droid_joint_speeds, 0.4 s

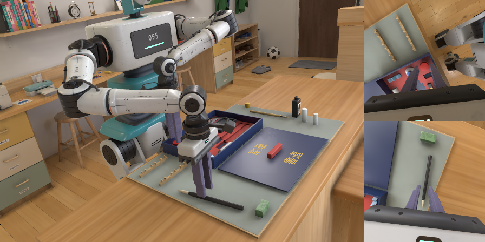R joints 77 41 -83 75 -99 86 25, 551 -280 43, 0 0 -100, 15 -99 0, 28. L joints 96 -9 -105 96 94 -74 -4, 299 -113 64, 0 0 -100, -95 32 0, 38. Torso joints 355. Base. Camera 1000 -792 554, -64 66 -41, 75 65 -14

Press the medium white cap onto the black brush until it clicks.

[0.00, 0.00, 0.00, 0.00, 0.00, 0.00, 0.00, 0.78, 0.04, -0.02, -0.03, 0.00, 0.03, 0.04, 1.90, 0.70, -0.001, 0.000, 0.000, 0.000]
